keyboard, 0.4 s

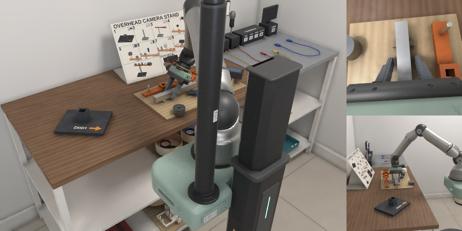R -26 779 1343, -46 82 -34, -60 0 80, 45. Base. Camera 809, -1 56 83, 100 1 0

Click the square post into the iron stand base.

> x45
